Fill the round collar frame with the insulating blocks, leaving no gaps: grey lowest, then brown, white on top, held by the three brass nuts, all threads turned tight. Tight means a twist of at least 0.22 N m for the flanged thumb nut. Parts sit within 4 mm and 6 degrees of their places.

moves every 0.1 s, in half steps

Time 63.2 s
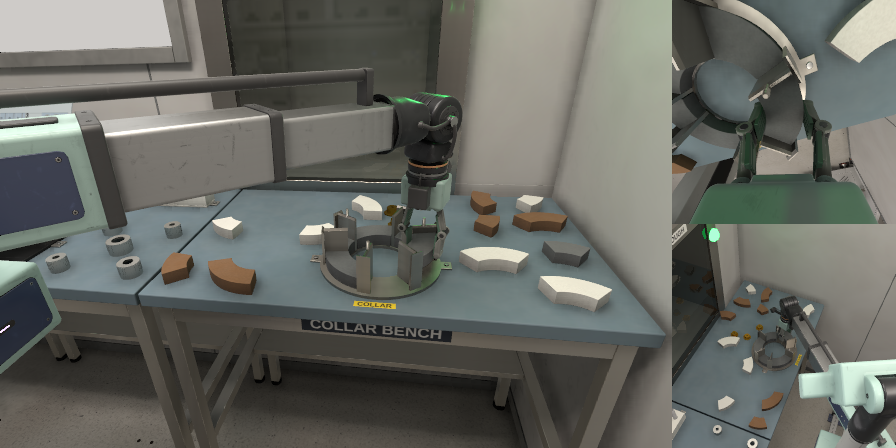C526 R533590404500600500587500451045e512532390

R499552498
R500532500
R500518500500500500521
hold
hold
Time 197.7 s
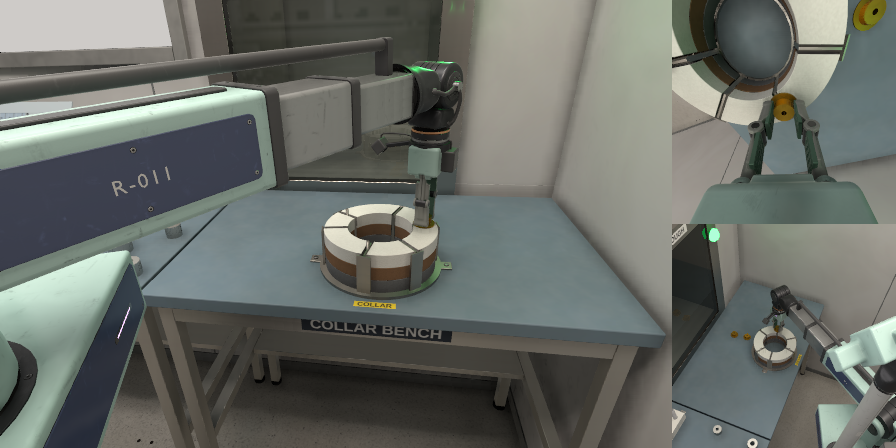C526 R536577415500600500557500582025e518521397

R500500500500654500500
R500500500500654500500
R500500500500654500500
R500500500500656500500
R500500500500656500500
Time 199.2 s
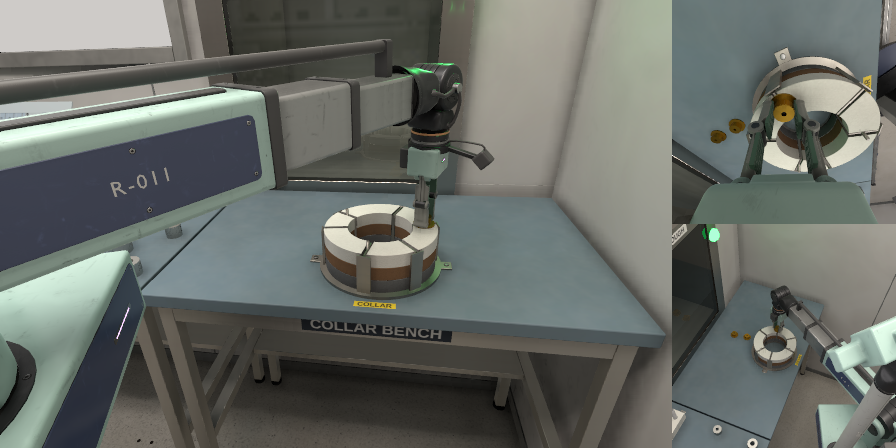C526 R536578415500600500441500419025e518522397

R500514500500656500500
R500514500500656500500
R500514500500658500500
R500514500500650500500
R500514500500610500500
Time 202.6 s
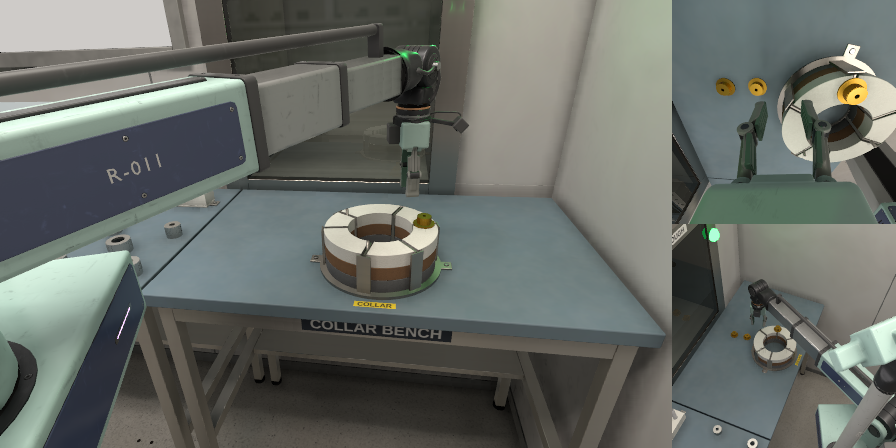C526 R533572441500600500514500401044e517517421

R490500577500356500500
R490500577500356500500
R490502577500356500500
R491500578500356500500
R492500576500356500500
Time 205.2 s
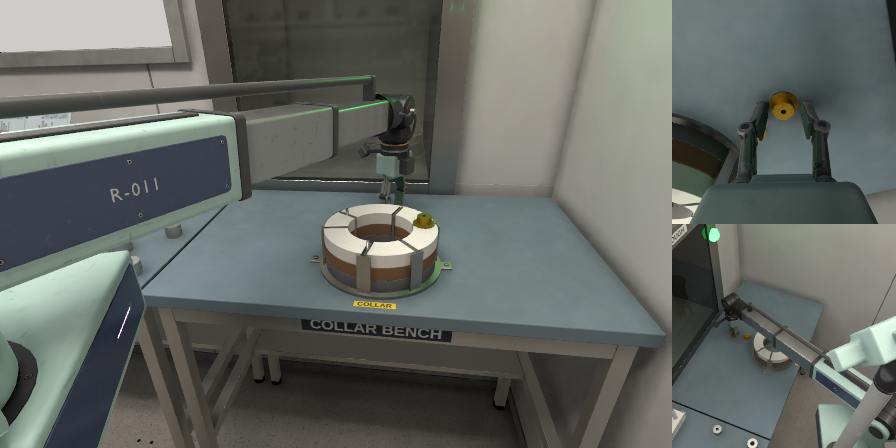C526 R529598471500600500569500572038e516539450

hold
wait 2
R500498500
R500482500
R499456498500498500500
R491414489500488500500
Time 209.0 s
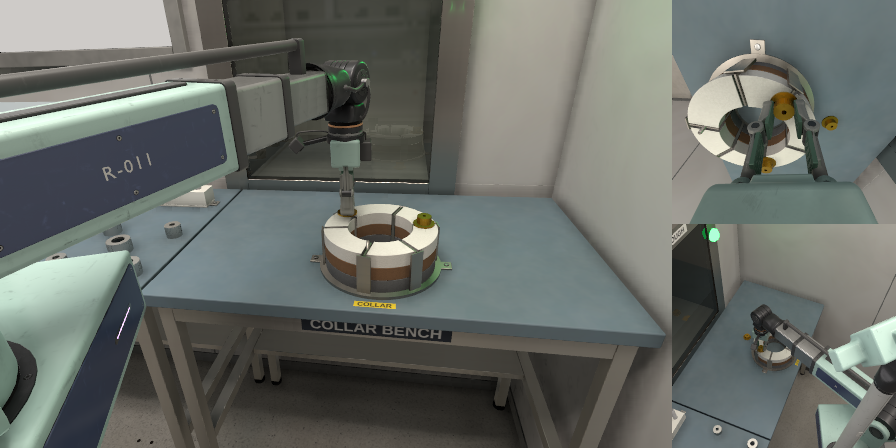C526 R501577428500600500518500598025e488520407

R499504498500662500500
R499504498500662500500
R499504498502662499500
R499504498502664499500
R497504499500664500500
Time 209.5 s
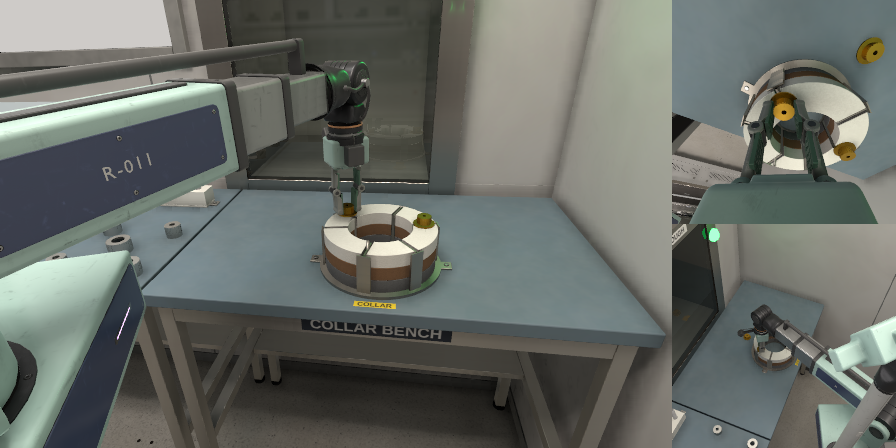C526 R500577428500600500596500529025e487520406

R497504499500664500500
R498504501500662500500
R498504501500662500500
R498504501500662500500
R498504501500662500500
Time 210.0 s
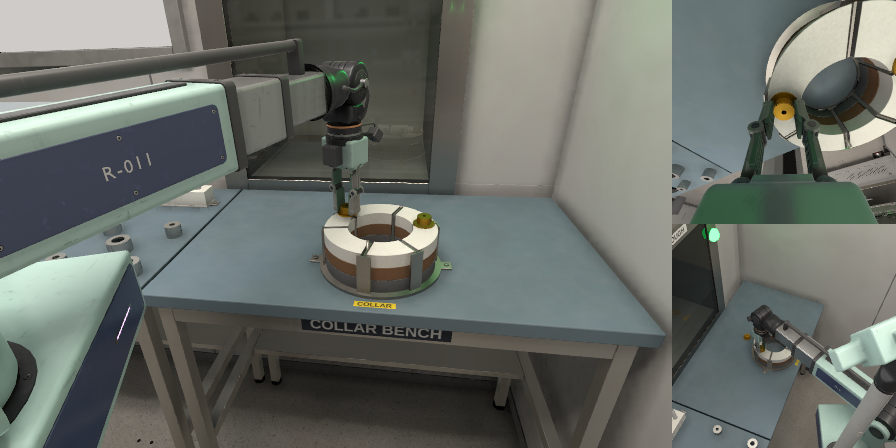C526 R500577428500600500569500428025e487521406

R498504501500662500500
R501504502500664500500
R501504502500664500500
R501504502500664500500
R501504502500662500500
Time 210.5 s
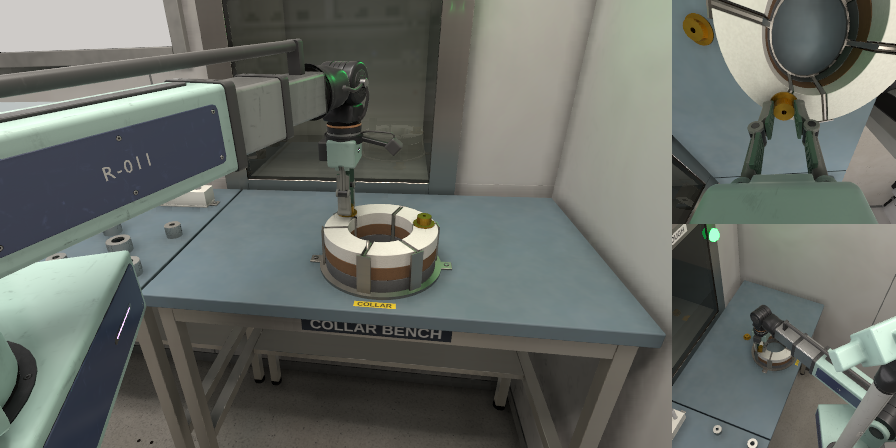C526 R500577428500600500466500406025e487521407

R501504502502662499500
R501504502502662499500
R503504501502662499500
R503504501500662500500
R502502499500656500500
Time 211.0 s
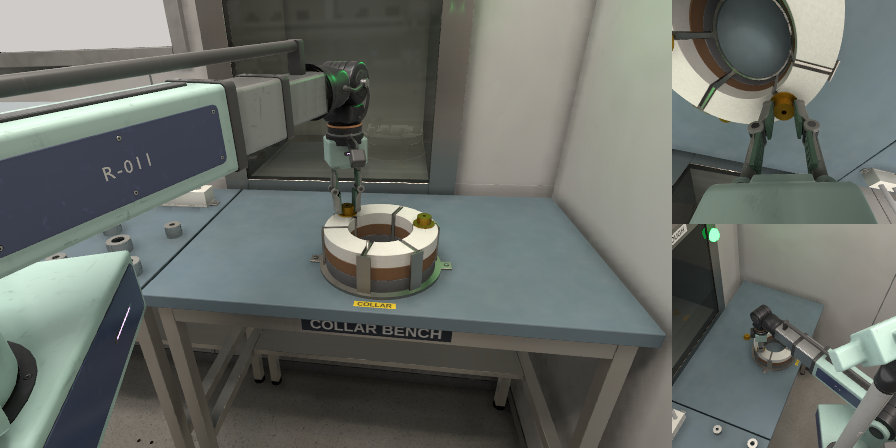C526 R500577428500600500401500487025e487521407

R502502499500614500500
R502502499500566500500
hold
hold
R500502500
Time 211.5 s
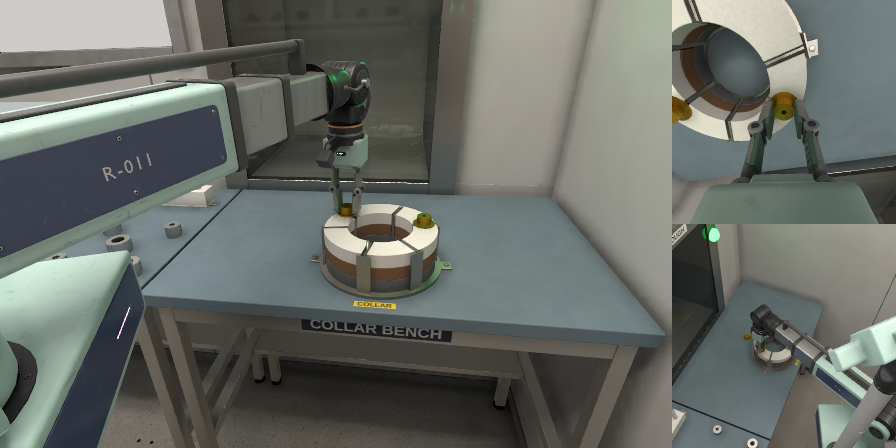C526 R500577428500600500407500536025e488521407

R500502500500502500500
hold
hold
hold
R499502498500450500510
R499500498500400500509
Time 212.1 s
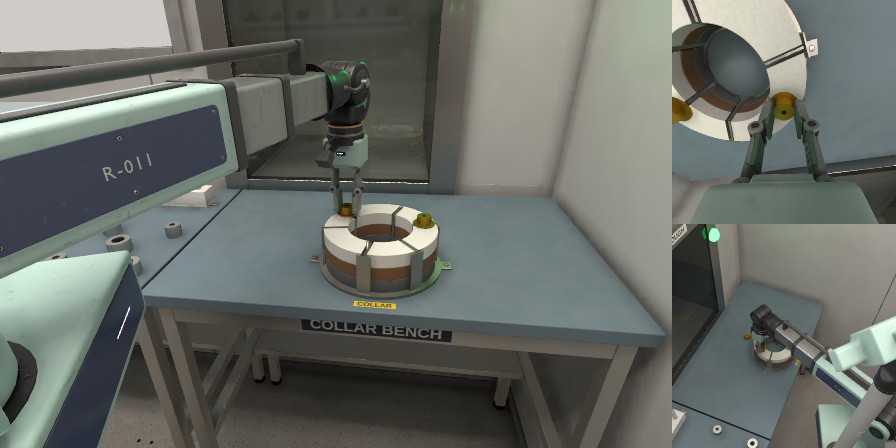C526 R500577428500600500406500534025e487521407

R499500498500356500500
R499500498500340500500
R499500498500336500500
R500500500500336500500
R500500500500336500500
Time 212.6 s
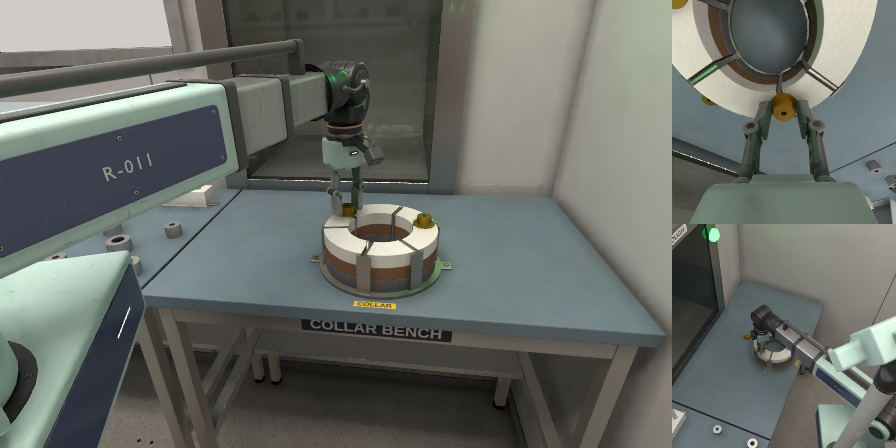C526 R500577428500600500423500437034e487521406

R500500500498334501500
R500500500498334501500
R500500500498334501500
R500500500500336500500
R500500500500336500500
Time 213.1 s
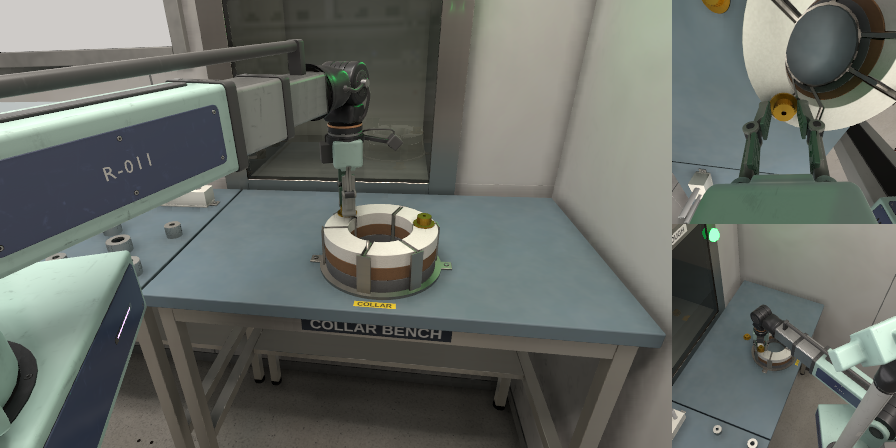C526 R500577428500600500524500403034e487521407

R500500500500336500500
R500500500500334500500
R500500500500334500500
R500500500500334500500
R500500500500334500500
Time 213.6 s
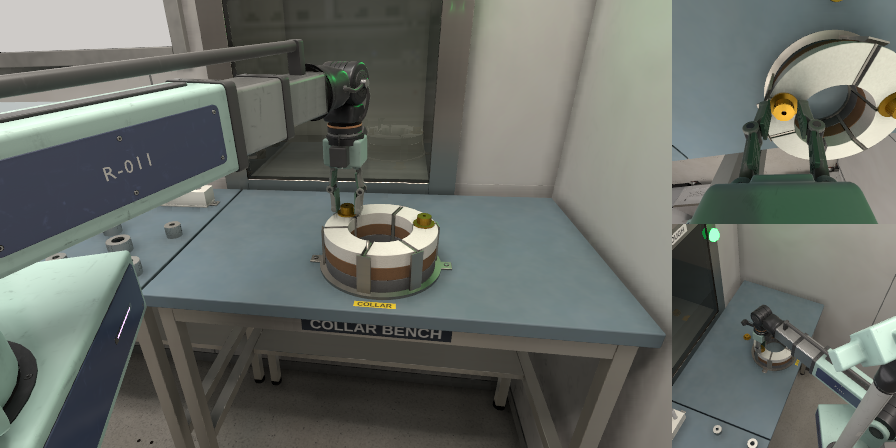C526 R500577428500600500598500479034e487521406

R500500500498334501500
R500500500498336501500
R500500500500336500500
R500500500500336500500
R500500500500334500500
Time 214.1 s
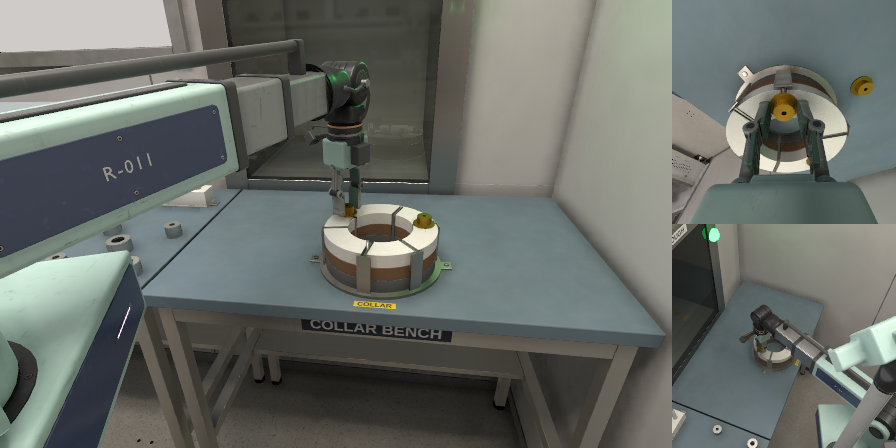C526 R500577428500600500561500579034e487521407

R500500500500334500500
R500500500500350500479
R500500500500434500500
R500500500500532500500
R500500500500612500500
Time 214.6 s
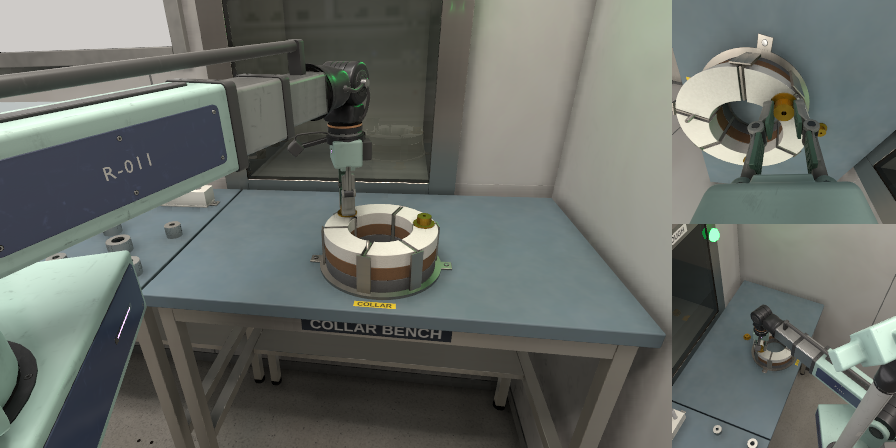C526 R500577428500600500493500600025e487521407

R500500500500650500500
R500500500500662500500
R500500500500664500500
R500500500500664500500
R500500500500664500500
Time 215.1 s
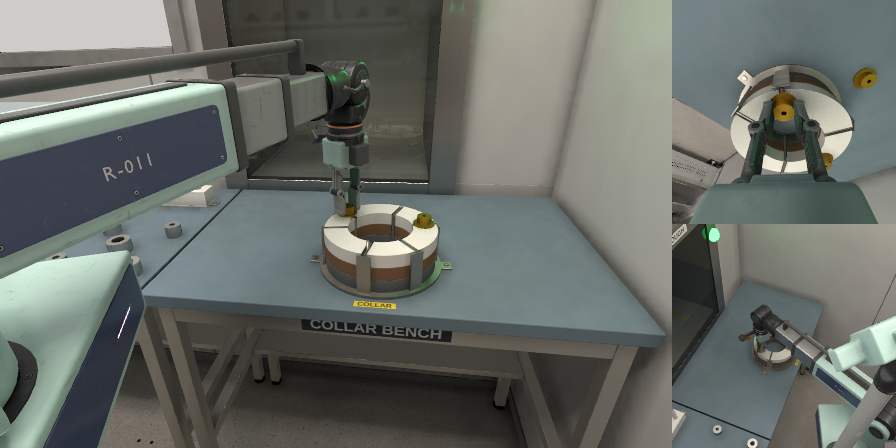C526 R500577428500600500583500556025e487521407

R500500500500666500500
R500500500500666500500
R500500500500666500500
R500500500500666500500
R500500500500666500500
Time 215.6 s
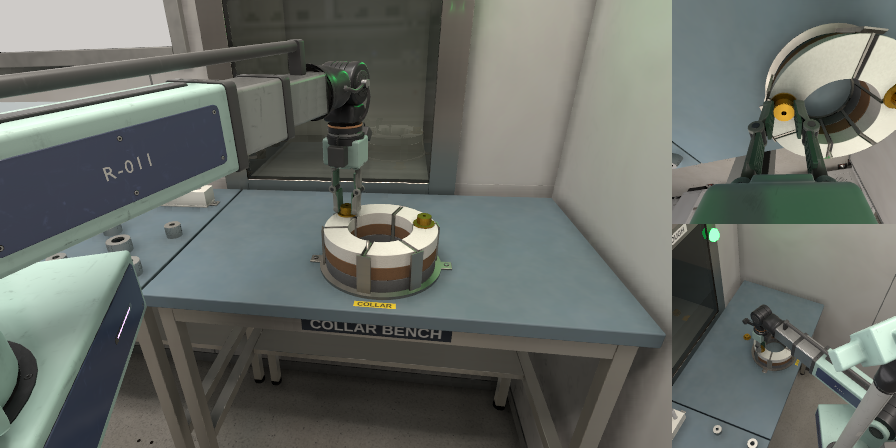C526 R500577428500600500586500449025e487521407

R500500500500666500500
R500500500500664500500
R500500500500664500500
R500500500500664500500
R500500500500666500500
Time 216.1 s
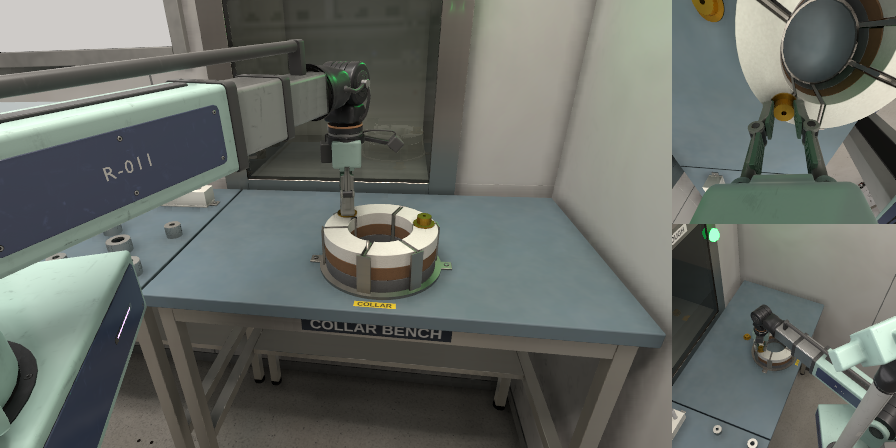C526 R500577428500600500492500400025e487521407

R500500500500666500500
R500500500500666500500
R500500500500666500500
R500500500500666500500
R500500500500666500500
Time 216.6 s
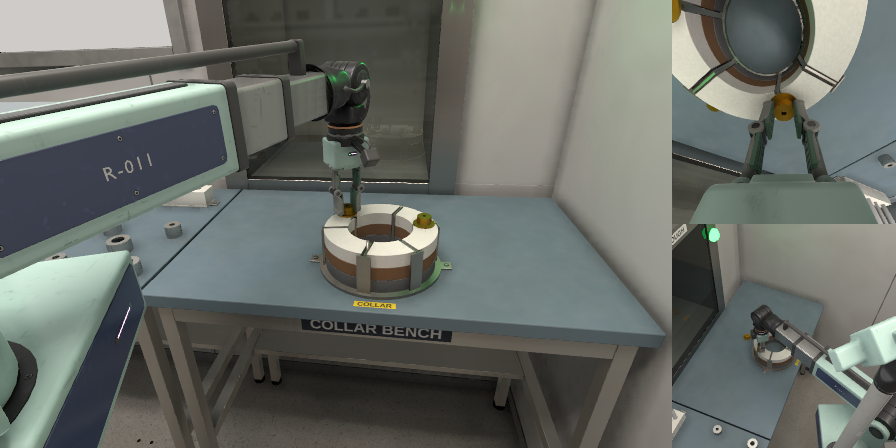C526 R500577428500600500406500465025e487521406

R500500500500656500500
R500500500500616500500
hold
hold
hold
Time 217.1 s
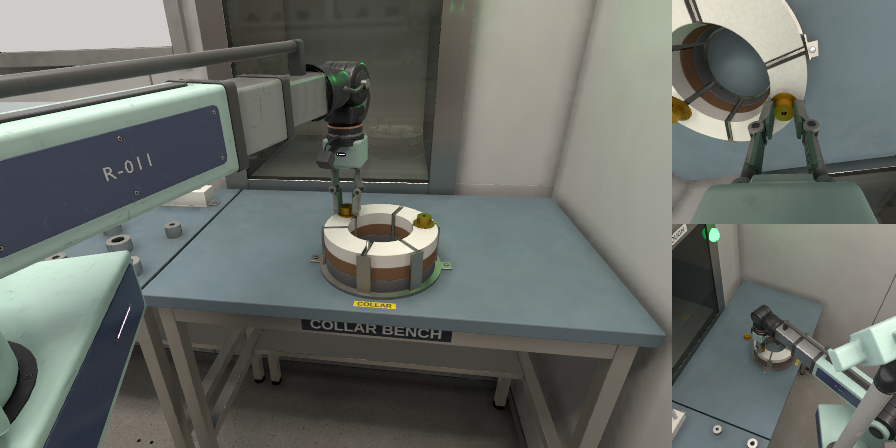C526 R500577428500600500407500536025e487521406

hold
hold
R500500500500450500510
R500500500500400500509
R500500500500358500500
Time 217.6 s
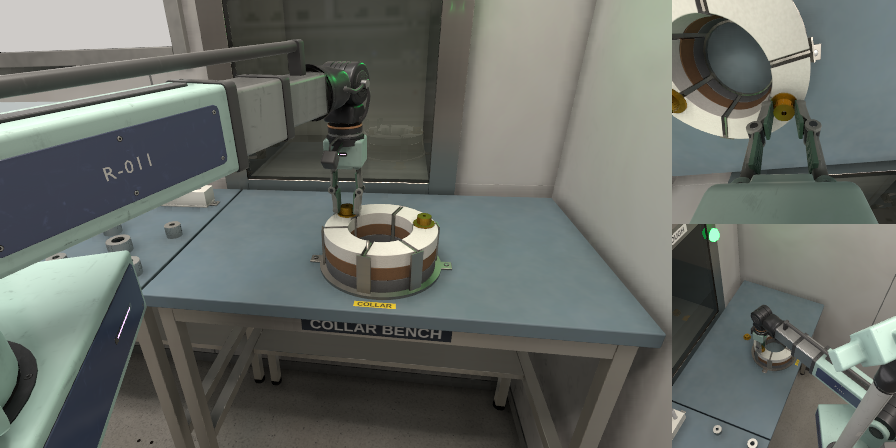C526 R500577428500600500402500518034e487521406

R500500500500342500500
R500500500500338500500
R500500500500336500500
R500500500500336500500
R500500500500334500500
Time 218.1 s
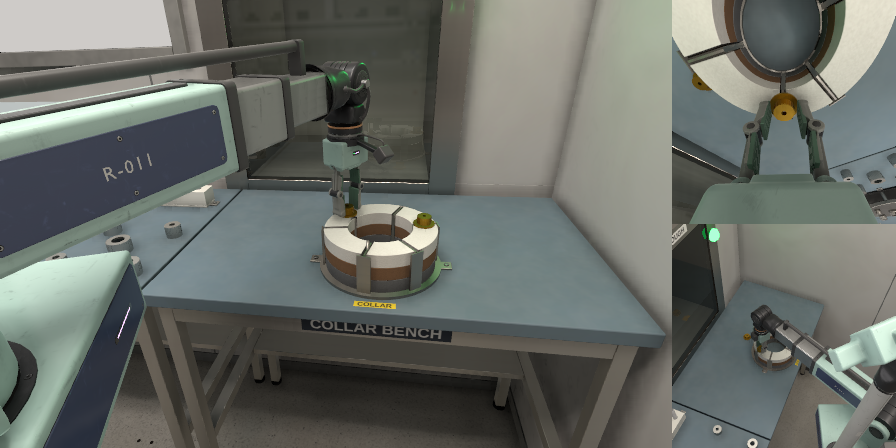C526 R500577428500600500439500421034e487521406

R500500500500334500500
R500500500500334500500
R500500500500336500500
R500500500500336500500
R500500500500336500500
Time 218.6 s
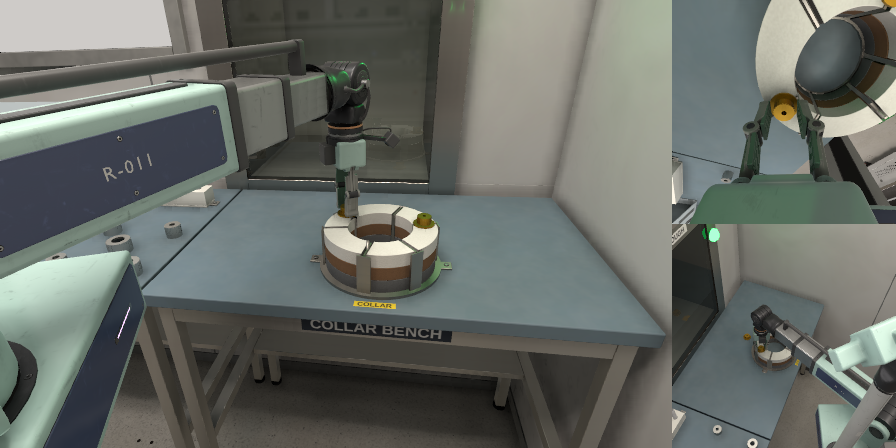C526 R500577428500600500545500411034e487521406

R500500500500334500500
R500500500500334500500
R500500500500334500500
R500500500500336500500
R500500500500336500500
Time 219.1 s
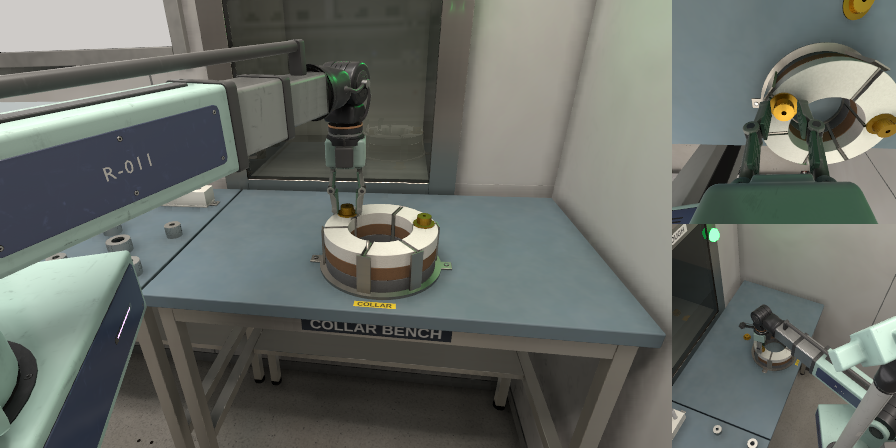C526 R500577428500600500600500502034e488521407

R500500500500336500500
R500500500500334500500
R500500500500334500500
R500500500500334500500
R500500500500334500500
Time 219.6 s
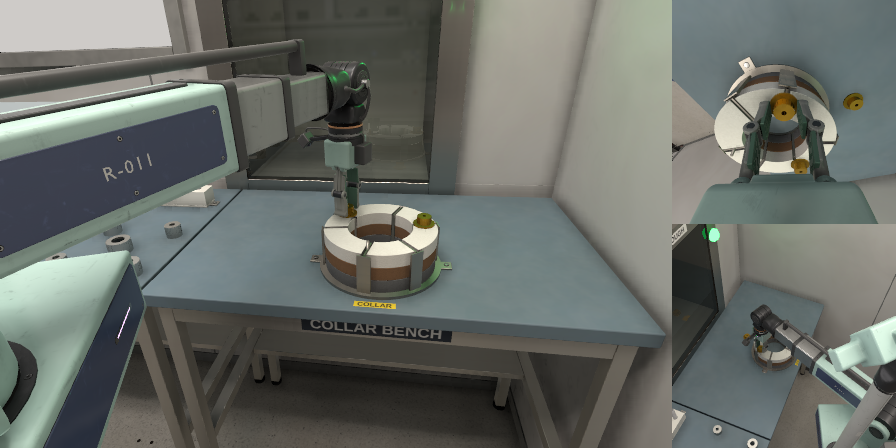C526 R500577428500600500542500591034e488521407

R500500500500352500479
R500500500500434500500
R500500500500532500500
R500500500502610499500
R500500500502648499500
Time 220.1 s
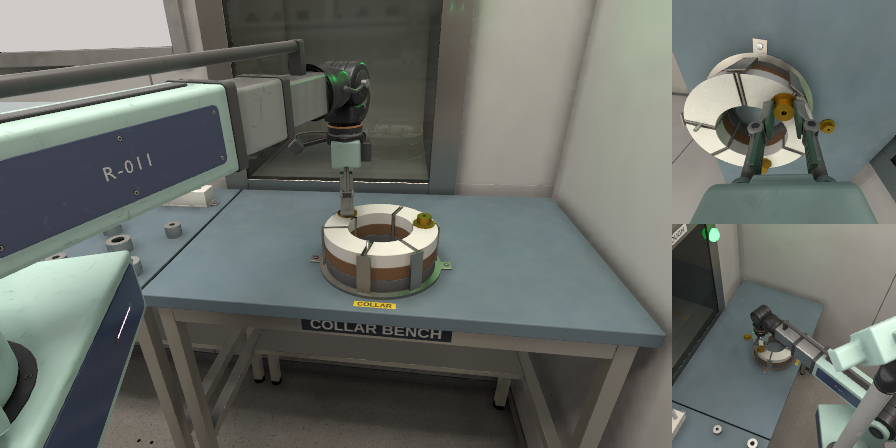C526 R500577428500600500510500599025e487521407

R500500500502660499500
R500500500500664500500
R500500500500666500500
R500500500500666500500
R500500500500666500500
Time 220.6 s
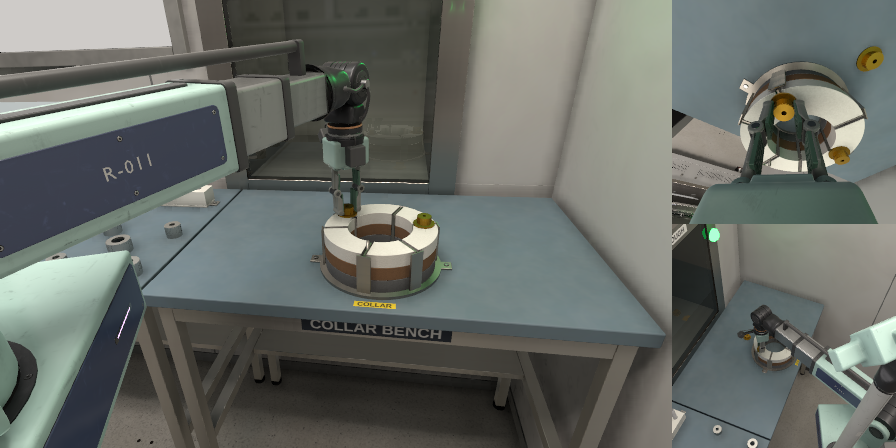C526 R500577428500600500593500536025e487521407

R500500500500666500500
R500500500500666500500
R500500500500666500500
R500500500500664500500
R500500500500664500500
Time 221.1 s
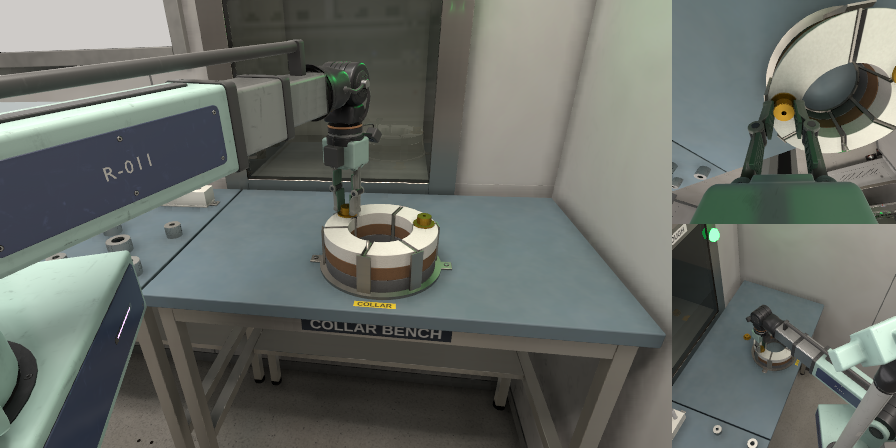C526 R500577428500600500573500431025e487521407

R500500500500666500500
R500500500500666500500
R500500500500666500500
R500500500500666500500
R500500500500666500500
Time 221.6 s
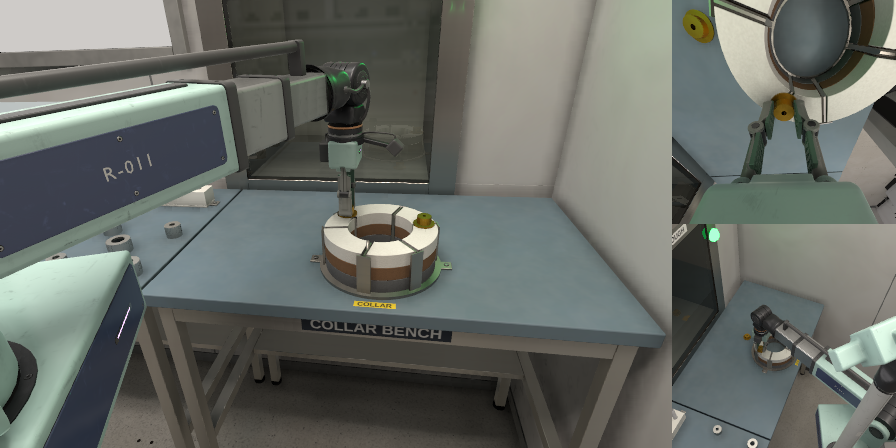C526 R500577428500600500469500405025e487521407

R500500500500666500500
R500500500500664500500
R500500500500664500500
R500500500500664500500
R500500500500658500500
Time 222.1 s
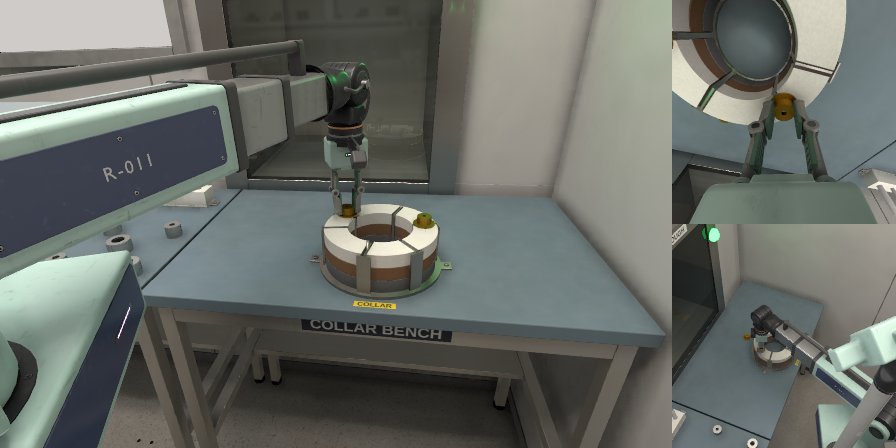C526 R500577428500600500401500486025e487521407

R500500500500616500500
R500500500500568500500
hold
hold
hold
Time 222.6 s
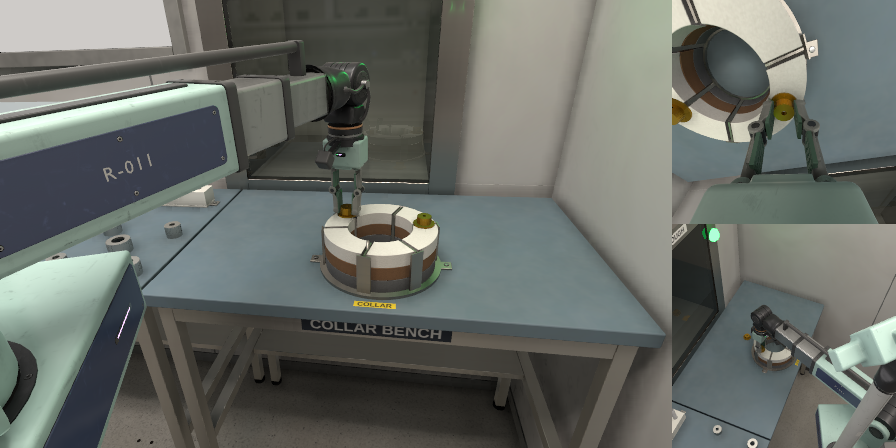C526 R500577428500600500407500536025e487521407

hold
R500500500500450500510
R500500500500400500509
R500500500500358500500
R500500500500342500500
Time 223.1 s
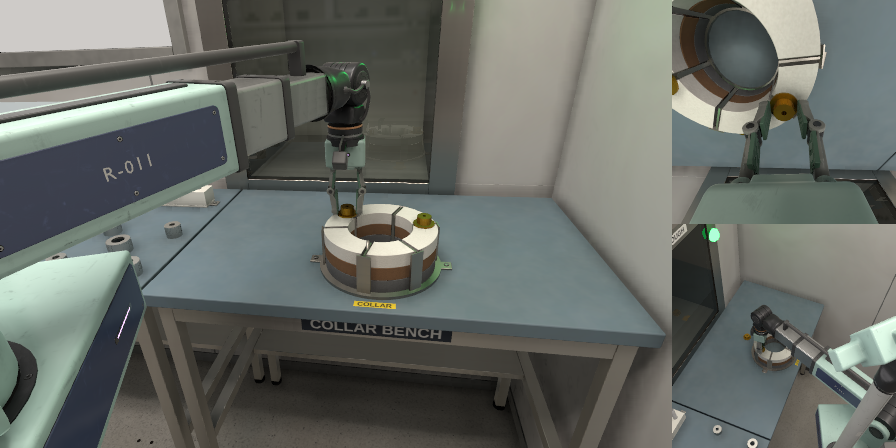C526 R500577428500600500400500498034e487521407

R500500500500336500500
R500500500500334500500
R500500500500334500500
R500500500500336500500
R500500500500336500500
